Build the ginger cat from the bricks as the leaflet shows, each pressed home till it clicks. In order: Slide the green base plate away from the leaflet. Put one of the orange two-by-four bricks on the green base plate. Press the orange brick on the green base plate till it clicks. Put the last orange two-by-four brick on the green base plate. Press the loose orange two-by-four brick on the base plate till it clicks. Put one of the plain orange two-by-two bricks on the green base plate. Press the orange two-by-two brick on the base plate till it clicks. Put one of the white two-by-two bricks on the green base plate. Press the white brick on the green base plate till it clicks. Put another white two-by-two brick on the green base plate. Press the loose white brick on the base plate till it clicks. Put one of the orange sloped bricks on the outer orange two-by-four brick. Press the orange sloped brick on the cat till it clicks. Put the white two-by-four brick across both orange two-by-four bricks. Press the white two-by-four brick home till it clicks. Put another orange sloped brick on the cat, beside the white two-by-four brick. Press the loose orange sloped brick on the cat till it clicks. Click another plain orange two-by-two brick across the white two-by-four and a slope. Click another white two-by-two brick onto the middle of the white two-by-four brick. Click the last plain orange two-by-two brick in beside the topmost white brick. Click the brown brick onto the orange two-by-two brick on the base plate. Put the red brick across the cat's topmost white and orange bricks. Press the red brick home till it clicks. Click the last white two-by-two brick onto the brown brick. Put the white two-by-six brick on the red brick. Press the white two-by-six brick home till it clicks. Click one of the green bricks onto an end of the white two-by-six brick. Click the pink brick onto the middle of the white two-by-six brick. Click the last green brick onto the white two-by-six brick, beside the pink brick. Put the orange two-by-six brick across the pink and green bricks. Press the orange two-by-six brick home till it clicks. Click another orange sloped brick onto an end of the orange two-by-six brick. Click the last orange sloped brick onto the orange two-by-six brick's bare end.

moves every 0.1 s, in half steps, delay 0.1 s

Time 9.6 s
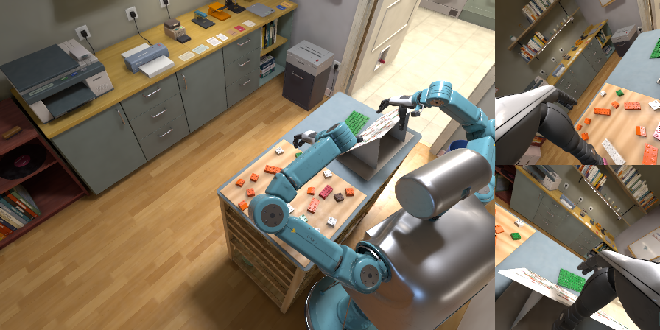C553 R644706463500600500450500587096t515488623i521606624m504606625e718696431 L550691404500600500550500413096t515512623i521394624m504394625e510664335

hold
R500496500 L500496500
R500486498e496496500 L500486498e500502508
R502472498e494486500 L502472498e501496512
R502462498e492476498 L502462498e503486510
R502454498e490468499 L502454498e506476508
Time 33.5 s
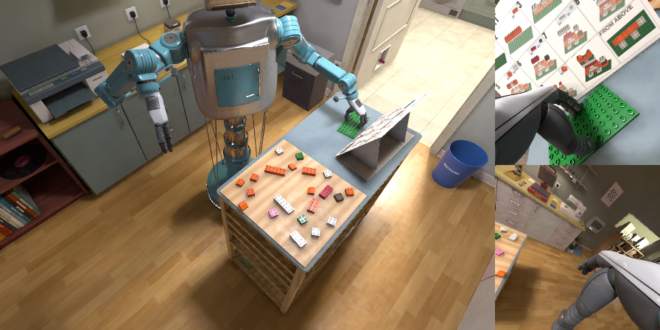C553 R434663402500600500526500404096t515488623i521606624m504606625e379661453 L636768522498600502423498564058t515489624i524417625m506417625e570708590

L475504519500512500500
L473504519500512502500t500502500
L475504517500510502500m501500500
L481504515500508500500
hold
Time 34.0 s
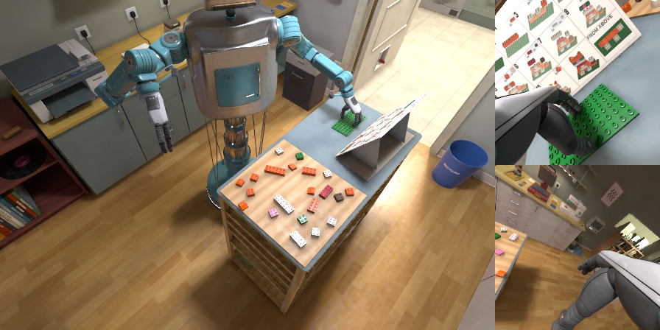C553 R434663402500600500526500404096t515488623i521606624m504606625e379661453 L631768526498600502430497571058t515489624i524417625m506417625e568704595

Lt500502500
L498504502
Lt500503500m499500500
hold
L498500502
L500492500
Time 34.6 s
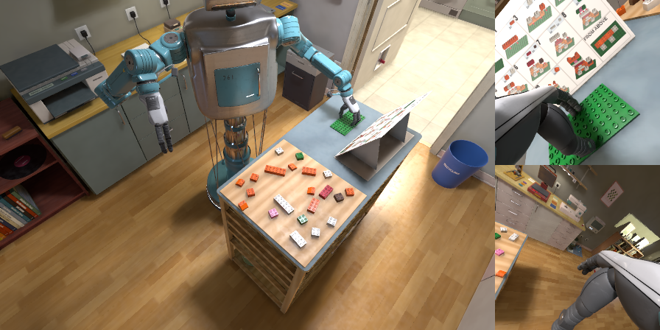C553 R434663402500600500526500404096t515488623i521606624m504606625e379661453 L629768527499600502431498572058t515489624i524417625m506417625e567703597

L500480500498502500500
L500464500496502498500t500500501
L487458483496504496500t500499500
L467460454498510498500
L448470429500518500500t500499500
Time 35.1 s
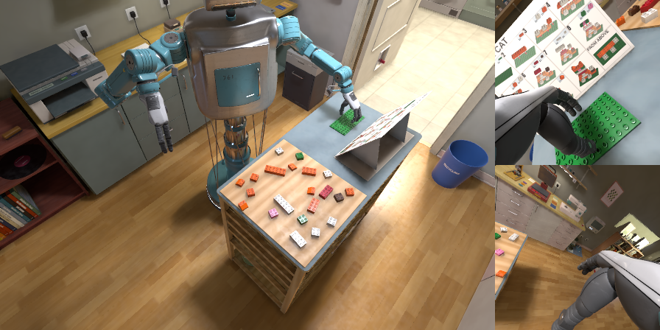C553 R434663402500600500526500404096t515488623i521606624m504606625e379661453 L627760524500600500433500574060t515491625i524417625m506417625e567701598

L439480415500524500500
L437488413500526500500
L437490413500528500500
L437490413500530500500
L437490413500530502500
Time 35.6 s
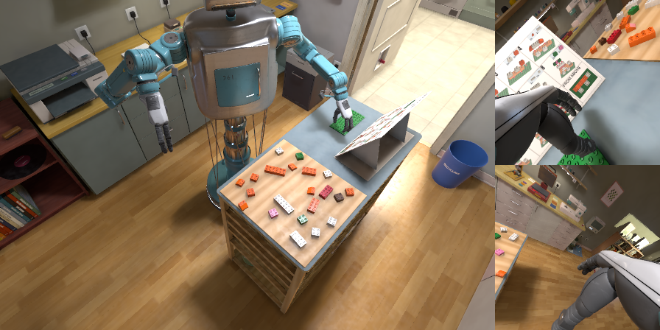C553 R434663402500600500526500404096t515488623i521606624m504606625e379661453 L611756502500600500451500587059t515490625i524417625m506417625e572705592

L435492413500532502500
L435492411498532500500
L437492411498532500500
L437494413500532500500
L437496413500530502500
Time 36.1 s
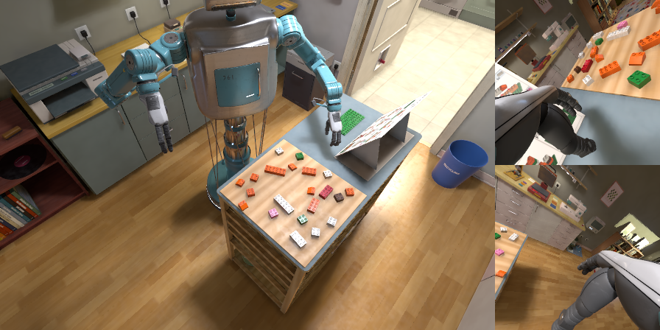C553 R434663402500600500526500404096t515488623i521606624m504606625e379661453 L594754479500600500479500598059t515490625i524417625m506417625e582710576

L437496413498530502500
L437496413498530500500
L435498413500530500500
L435500413500528502500
L437502413498526502500
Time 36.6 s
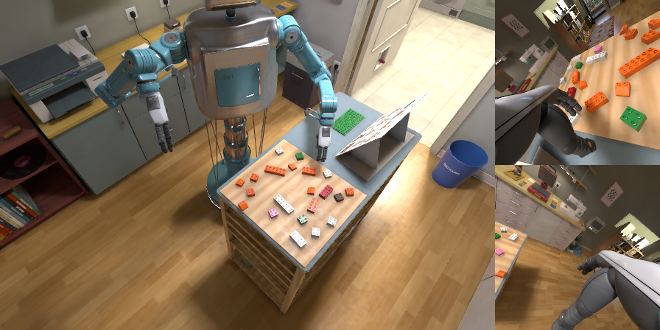C553 R434663402500600500526500404096t515488623i521606624m504606625e379661453 L577753456500600501506499600059t515490625i524417625m506417625e587715553

L450510431498522500500
L470524458498516500500
L485524481498510500500
L496512494
hold
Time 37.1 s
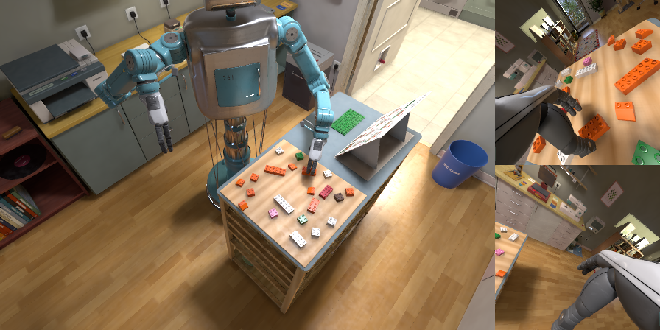C553 R434663402500600500526500404096t515488623i521606624m504606625e379661453 L568757443500600500522500598059t515490625i524417625m506417625e583717537

hold
L500520502t500496500i500505500m500505500
L500538502502498500500
L500542502t500496500i500505500m500505500
L500534500500500500500t500496500i500505500m500505500
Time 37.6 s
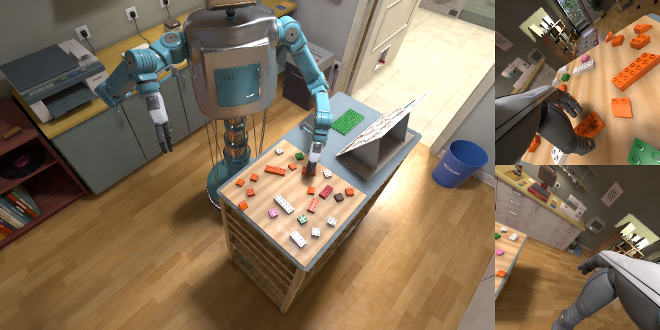C553 R434663402500600500526500404096t515488623i521606624m504606625e379661453 L568762443500600500521500598052t515487625i524421625m506421625e582718537

L500526500t500496500i500505500m500505500
L500516500t500496500i500505500m500505500
Lt500496500i500505500m500505500
L500502500t500495500i500505500m500505500
Lt500495500i500505500m500505500
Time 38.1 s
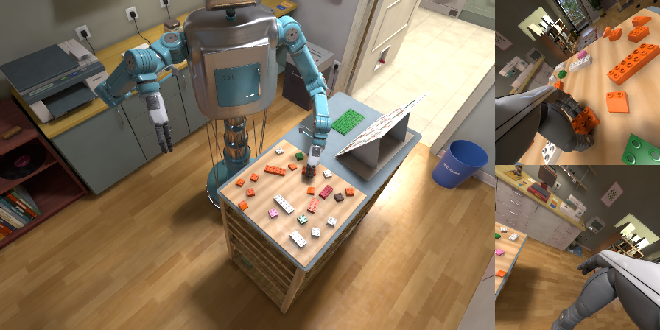C553 R434663402500600500526500404096t515488623i521606624m504606625e379661453 L568767443500600500521500598039t515482625i524428625m506428625e581719538

Lt500495500i500505500m500505500
Lt500495500i500505500m500505500
Lt500498500i500505500m500505500
Lt500497499i500501499m500501499
L500498500t500492498i499502499m500502499
L500482500t501489498i499502499
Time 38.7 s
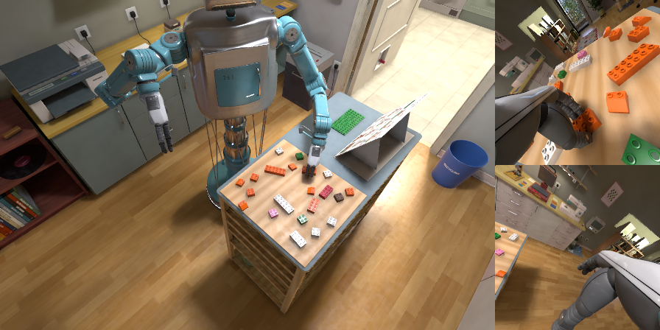C553 R434663402500600500526500404096t515488623i521606624m504606625e379661453 L568767443500600500521500598029t515478625i524434626m506434626e581719538

L504462504t500491498i499503499m500503499
L519448521500494500500i500504499m500504498
L536446540500486500500i500505499e522488541
L551464561500480500500e521486565
L562486577500478500500e520482581
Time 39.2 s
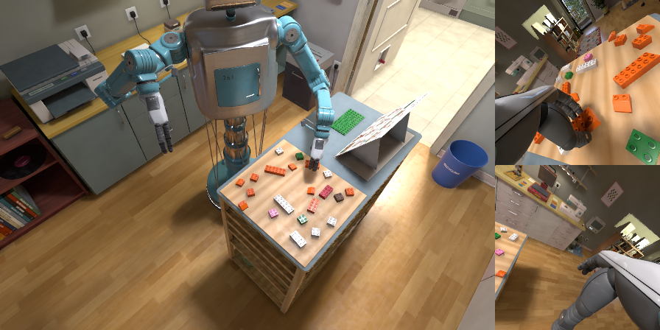C553 R434663402500600500526500404096t515488623i521606624m504606625e379661453 L572757447500600500516500599028t515476624i524434625m506433625e584717542

L568498582500476502500e517478589
L568502582500474502500
L568502580502472500500
L568502582502472498500
L568502582502472498500
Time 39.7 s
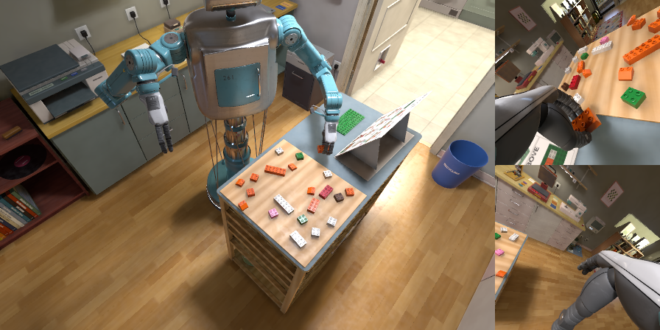C553 R434663402500600500526500404096t515488623i521606624m504606625e379661453 L589756468499600500493500600028t515476624i524434625m506434625e588711565

L568502582500472500500
L570502580500472500500
L570502580502472500500
L568502582502472500500
L568504582500472498500
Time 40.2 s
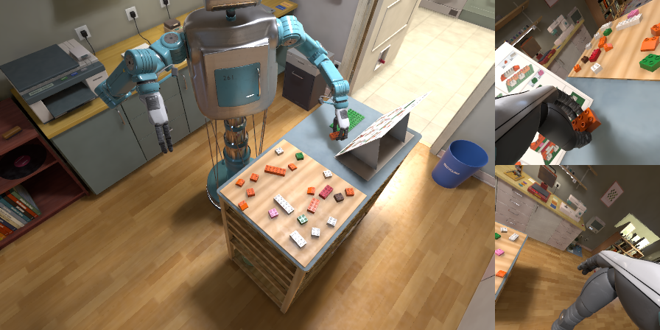C553 R434663402500600500526500404096t515488623i521606624m504606625e379661453 L608756490499600500468500595028t515476624i524434625m506434625e584704583

L568504582500472498500t502491498m500504499
L568504582502472500500
L568504582502474500500
L568504580500474498500
L568504580500476498500
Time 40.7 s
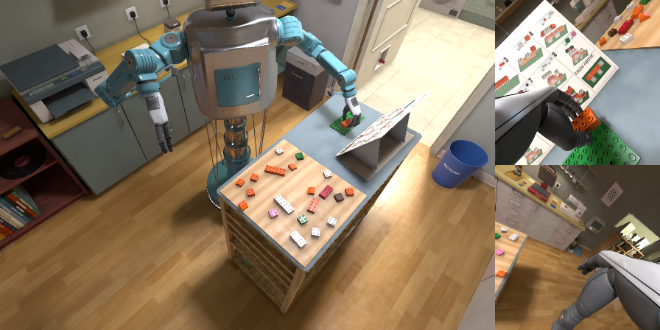C553 R434663402500600500526500404096t515488623i521606624m504606625e379661453 L626757512499600500445500584028t516476624i524434625m506434625e577699594

L566508581502478500500
L558518569502484500500
L545528552500490500500
L526534529500494500500
L509534510
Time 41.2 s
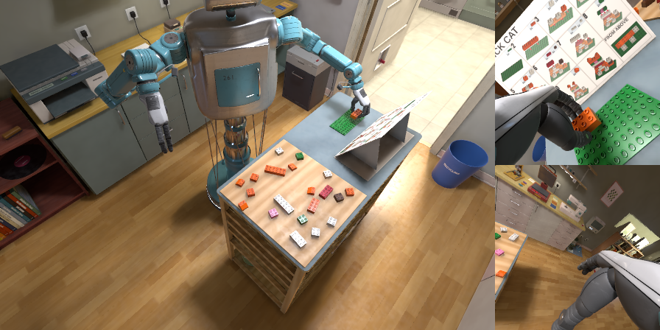C553 R434663402500600500526500404096t515488623i521606624m504606625e379661453 L642760531499600500432500573028t516476624i524434625m506434625e576696598

L500522500t500492499
hold
L500502500
hold
hold
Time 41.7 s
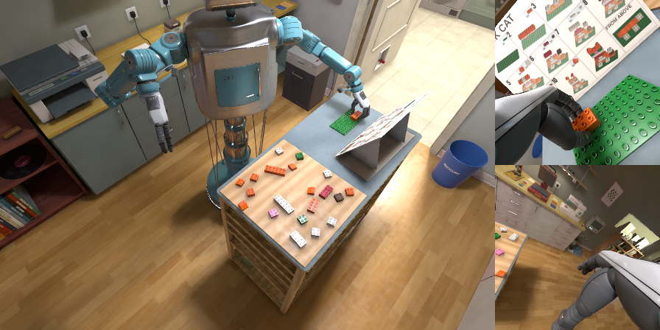C553 R434663402500600500526500404096t515488623i521606624m504606625e379661453 L643765532499600500431500572028t516476625i524434625m506434625e576698596

L498502502
L498506504
L498508504
L500508500
hold
L502504500
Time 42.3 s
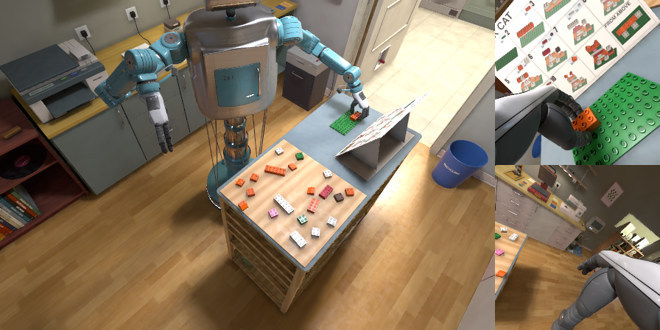C553 R434663402500600500526500404096t515488623i521606624m504606625e379661453 L643767533500600500431500572028t516476625i524434625m506434625e576698596

L500506500
L500506500
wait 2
L500502500t500496499i500502499m500502499
L500498500t500499500i500500501m500500501
Lt500501500i500499500m500499500
L500498500t500502500i500498500m500498500
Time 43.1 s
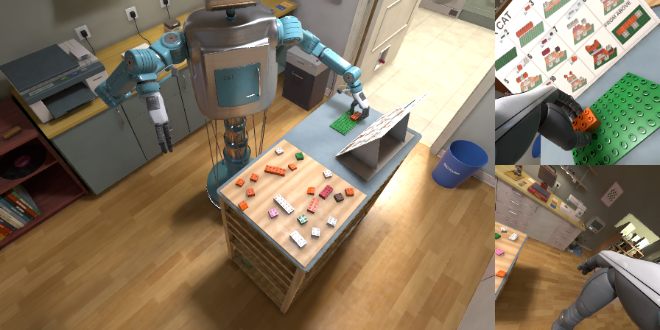C553 R434663402500600500526500404096t515488623i521606624m504606625e379661453 L643767533499600500431500572030t516478625i524433626m506433625e576698596

L500490500t500502500i500498500m500498500
L500480500t500503500i500497500m500497500
L502468498t500507500i500491500m500491500
L506462494t500508500i500489500m500489500
L521472479t500505500
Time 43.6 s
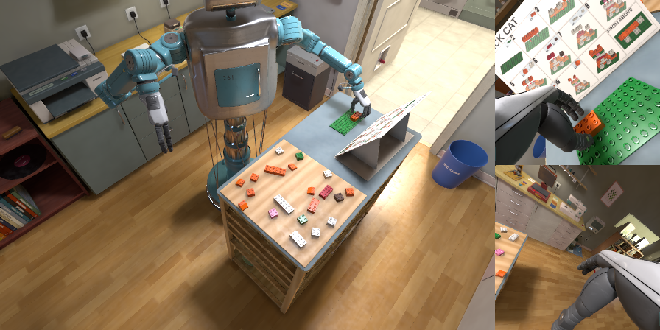C553 R434663402500600500526500404096t515488623i521606624m504606625e379661453 L644762533500600500431500572042t515483625i524426626m506426625e576697597

L532490466
L528502470
L515510485
L504516496500500498500
L500520498
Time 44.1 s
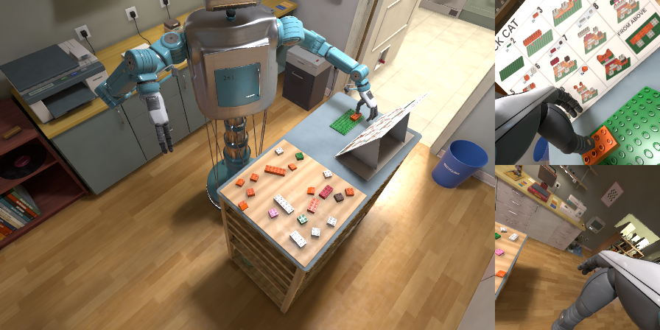C553 R434663402500600500526500404096t515488623i521606624m504606625e379661453 L649761527499600500431500572052t515487625i524420626m506420625e582697593

L500522500
L502522500
L500528502
L500534502
Lt500497500
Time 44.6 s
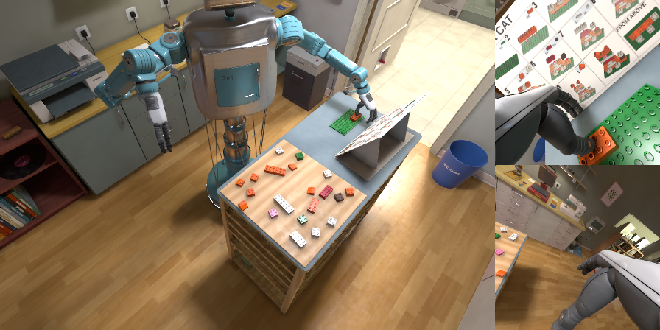C553 R434663402500600500526500404096t515488623i521606624m504606625e379661453 L649763526500600500431500573055t515489624i524420626m506420625e582698591

L498530506t500495500
Lt500494500
Lt501493500
Lt501492501
L496520506t501491501
L496506508
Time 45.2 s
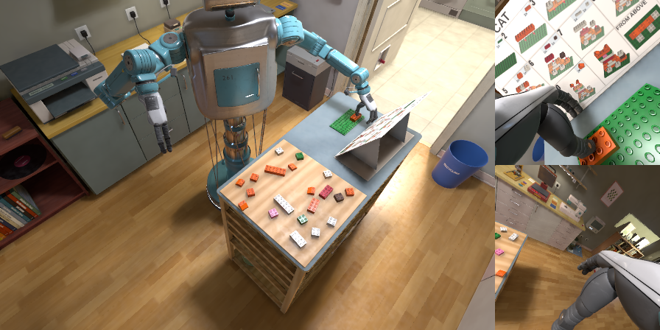C553 R434663402500600500526500404096t515488623i521606624m504606625e379661453 L650764526499600501431498573056t515490624i524420626m506420625e583698590

L496488506t501491500
L498468502
L479458485t500499500
L444464463498498498500t499504500
L419478444500496500500t499505500
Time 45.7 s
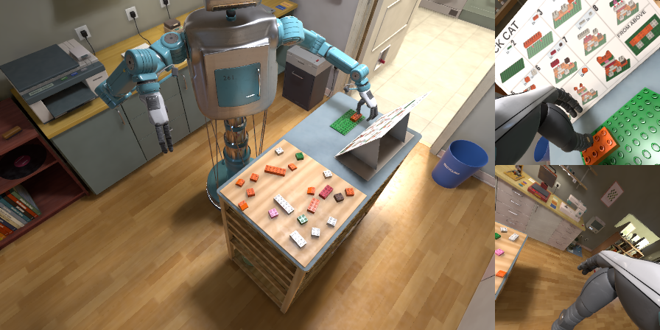C553 R434663402500600500526500404096t515488623i521606624m504606625e379661453 L648758526500600500431500572046t516481624i524420626m506420625e581697593

L412488435500494500500
L412494431500494500500
L412496429500496500500
L414498426500496500500t500501500
L416498424498494502500
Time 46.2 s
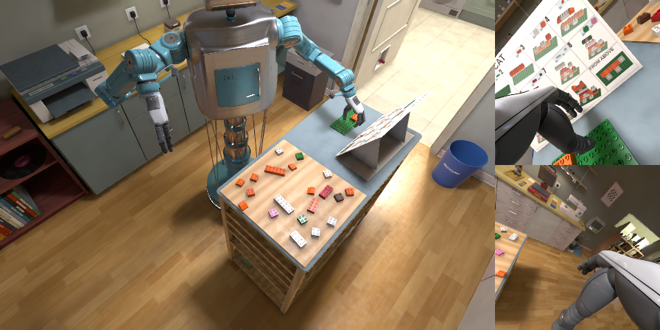C553 R434663402500600500526500404096t515488623i521606624m504606625e379661453 L625755509501600501428500569051t515486624i524420626m506420625e574706590

L420498420498494502500
L424498418500494500500
L427498416500494500500
L429496414500494500500
L433498409500494502500
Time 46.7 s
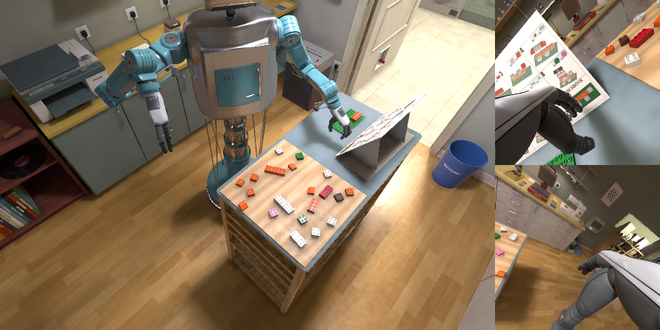C553 R434663402500600500526500404096t515488623i521606624m504606625e379661453 L604754488500600500424500565052t515486624i524420626m506420625e569719574

L437498407500494502500
L439498405500494500500
L443498403500494500500
L447500401500494500500
L451500398500494500500
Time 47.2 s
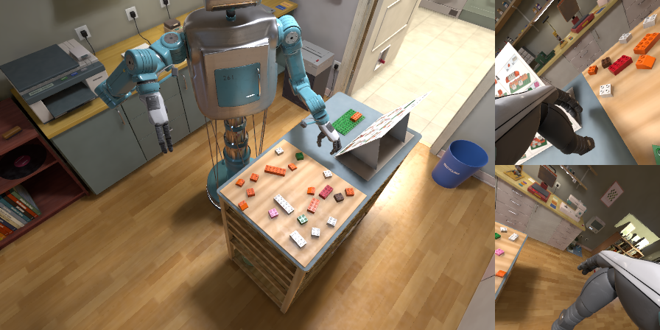C553 R434663402500600500526500404096t515488623i521606624m504606625e379661453 L587753463500600500420500560052t515486624i524420626m506420625e563728547

L454498396498494500500e493488400
L456498396498496500500e511474403
L462500396500494500500e521464401
L466500394500494502500e521456399
L472500393498494502500e517446397
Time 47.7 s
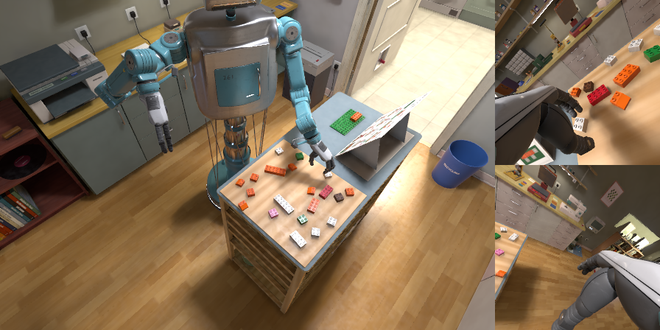C553 R434663402500600500526500404096t515488623i521606624m504606625e379661453 L575753435500600501417500556052t515486624i524420626m506420625e561724520

L474500391498494500500e497440400
L478500393498494500500e473438401
L480504395498496502500
L483512409498498502500
L487524439498498500500
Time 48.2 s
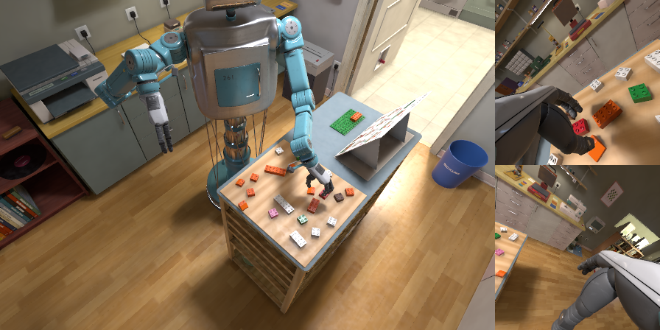C553 R434663402500600500526500404096t515488623i521606624m504606625e379661453 L569753407500600501414500551052t515486624i524420626m506420625e557707492

L492526468
L495518490
L498508498500500502500
hold
hold
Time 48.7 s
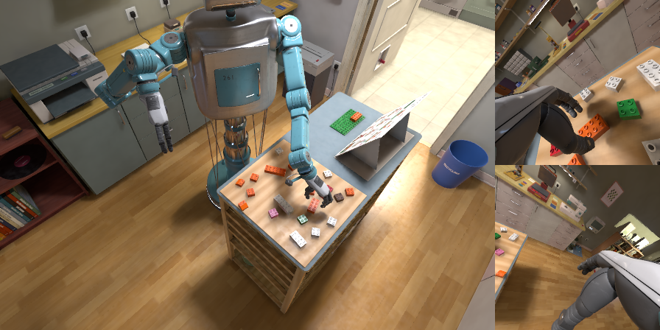C553 R434663402500600500526500404096t515488623i521606624m504606625e379661453 L567758398500600500413500550052t515486624i524420626m506420625e551698483

L498518502t500497500i500503500m500502500
L498534502t500495500i500505500m500505500e498492494
L498540500t500495500i500505500m500505500e493484490
L502534500t500495500i500506500m500505500e491482488
L500524500t500496500i500506500m500505500e489484491
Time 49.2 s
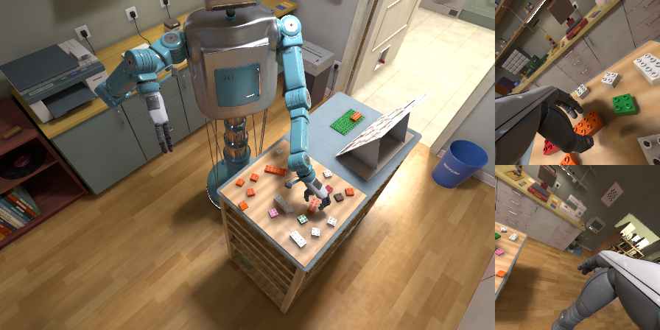C553 R434663402500600500526500404096t515488623i521606624m504606625e379661453 L567763398500600500413500550044t515483625i524424626m506424625e550696482

L500516500t500496500i500506500m500505500e492488492
Lt500496500i500506500m500505500e496494496
L500502500t500495500i500506500m500505500
Lt500495500i500506500m500505500
Lt500500499i500501500m500505500
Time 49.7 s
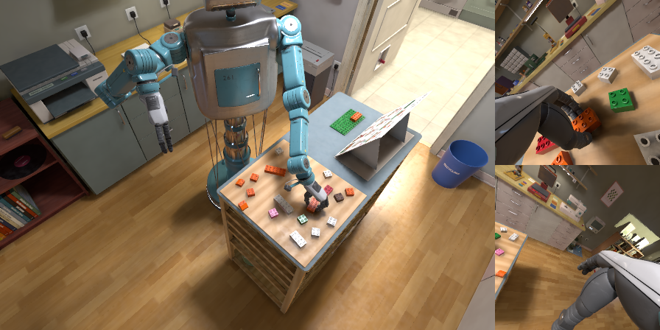C553 R434663402500600500526500404096t515488623i521606624m504606625e379661453 L567767398500600500413500550030t515477625i524433626m506432625e548694480

Lt500496499i499503499m500501499
L500498500t501491498i499504498m500502498
L500480498t501489498
L500462502i499504499m500503499
L501456520500502500500i499505499
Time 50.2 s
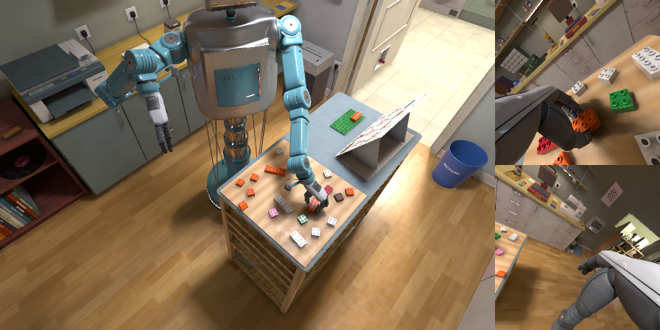C553 R434663402500600500526500404096t515488623i521606624m504606625e379661453 L567765398500600500413500550028t515477624i524434625m507433625e549695480

L502460540e563546551
L505464554500502500500t501492499e563542557
L504478576500504500500e560550571
L505492598500506500500e557558591
L512500612500506500500
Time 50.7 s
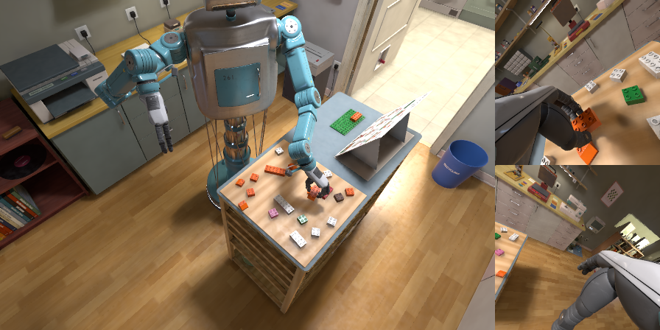C553 R434663402500600500526500404096t515488623i521606624m504606625e379661453 L567755409500600500414500552028t515476624i524434625m507433625e564706494

L516500611502506500500
L520502609502506500500
L522502609502506500500
L528502607502506500500
L534504606502508502500e557488601
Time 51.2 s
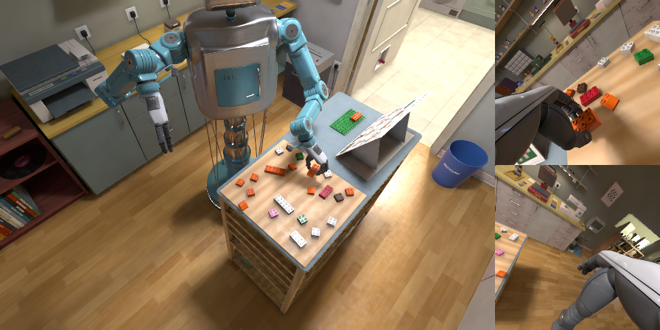C553 R434663402500600500526500404096t515488623i521606624m504606625e379661453 L571755438500600499418501557028t515476625i524434625m507433625e579716521

L538504604502508502500e562474603
L542502604500506500500
L545502600500506500500
L549502598502506500500
L555502595502506500500
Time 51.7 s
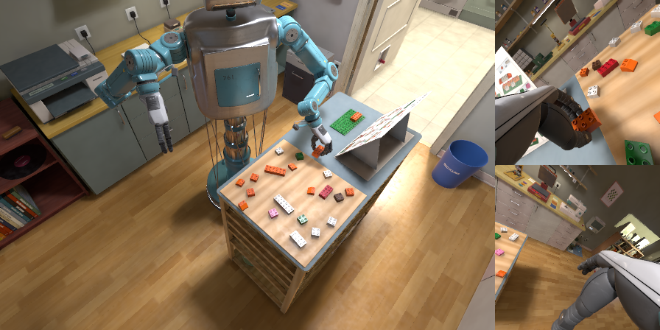C553 R434663402500600500526500404096t515488623i521606624m504606625e379661453 L582756466500600499422500562028t515476625i524434625m507433625e594709548

L559502593500506500500e560388581
L565502591500508500500e565356555
L567502587e567328516
L564502579502506500500
L560502569502508500500e542332424
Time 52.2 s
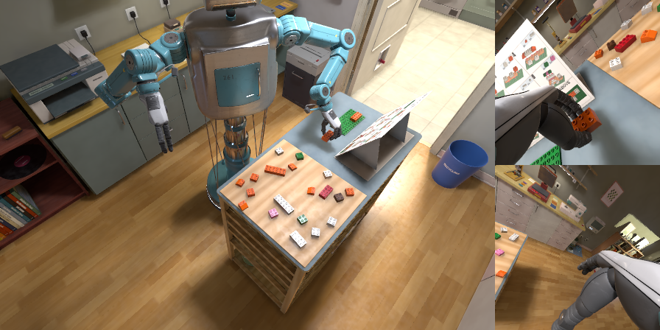C553 R434663403500600500526500404096t515488623i521606624m504606625e379661453 L598756490500600499425501566028t515476625i524434625m507433625e610676565

L566504567502506500500e516366425
L578502572500504500500e501402450
L586500574500504500500
L586502572502504500500
L578512564502504500500
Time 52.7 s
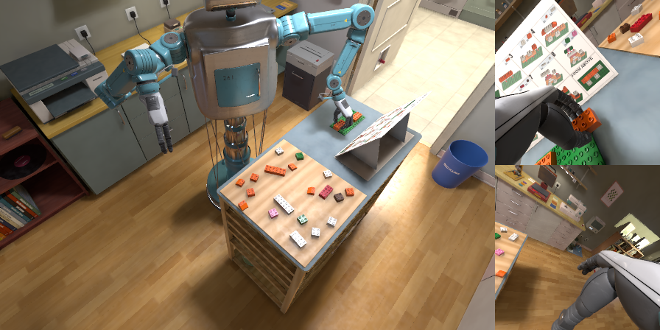C553 R434663402500600500526500404096t515488623i521606624m504606625e379661453 L616757509500600500430500571028t515476625i524434625m507433625e615643551

L565524553
L544534536
L523538519
L508530508
hold
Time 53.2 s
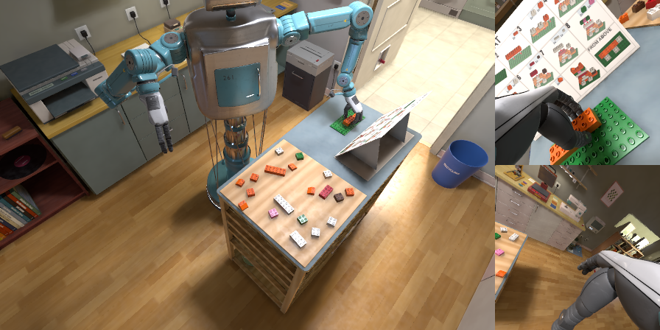C553 R434663402500600500526500404096t515488623i521606624m504606625e379661453 L631764521500600500431499573028t515476625i524434625m507433625e615646556

Lt500491498i500505499
hold
hold
L504500500500496500500
L506502502500492500500
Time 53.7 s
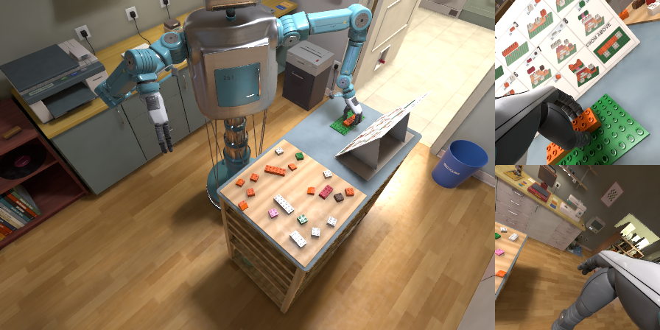C553 R434663402500600500526500404096t515488623i521606624m504606625e379661453 L631766521500600500431500572028t515476624i524434626m507433625e615648557

hold
hold
L500504500
L500506500
L500506500
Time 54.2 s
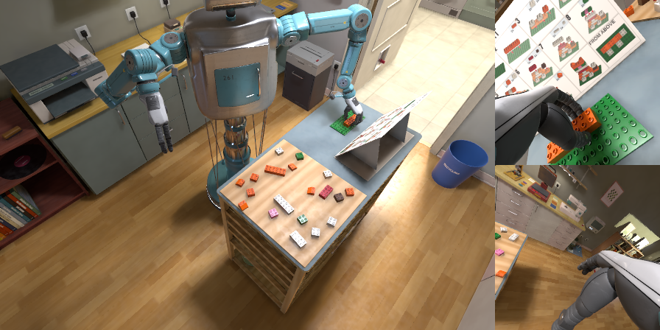C553 R434663402500600500526500404096t515488623i521606624m504606625e379661453 L632766521500600500429500570028t515476624i524434626m507433625e615649557

L500504500
L500504500
L500506500
hold
hold
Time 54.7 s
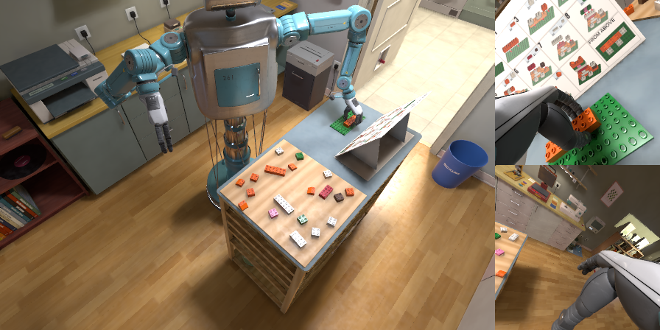C553 R434663402500600500526500404096t515488623i521606624m504606625e379661453 L632767521500600500429500570028t515476624i524434626m507433625e615650557

L500502500t501493499i499503499m500502499
L500498500t500498500i500501500m500501500
Lt500501500i500499500m500499500
L500498500t500501500i500499500m500499500
L498492500t500502500i500498500m500498500
L500482500t500502500i500497500m500497500
